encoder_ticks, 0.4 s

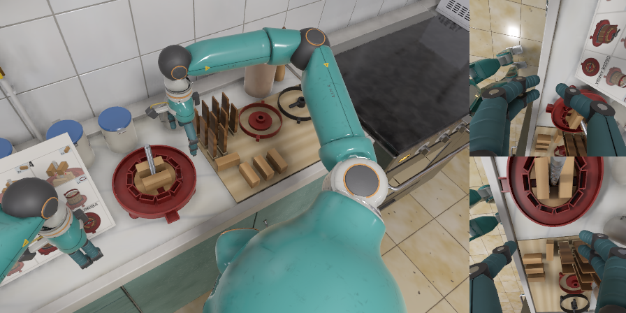R joints 107 65 -81 101 -72 90 -99, 455 -182 223, -4 1 -100, 93 -38 -4, 89, tips 0 -54 146, 12 52 147, -12 52 147. L joints 106 72 -78 118 -72 82 57, 400 166 222, 2 -9 -100, 98 -19 4, 22, tips 0 20 145, 12 -19 147, -12 -19 146. Torso joints 474. Base. Camera 26 197 924, 33 -48 -81, -77 -64 6
3263,2787,1130,3198,1234,3067,916,89,0,-54,146,12,52,147,-12,52,147,3257,2869,1157,3387,1233,2985,2698,22,0,20,145,12,-19,147,-12,-19,146,474,0,0,2048

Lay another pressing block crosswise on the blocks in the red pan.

3164,3021,1142,3425,1199,2949,874,89,0,-54,146,12,53,147,-12,53,147,3257,2868,1157,3387,1232,2985,2698,22,0,20,145,12,-19,147,-12,-19,146,474,0,0,2048
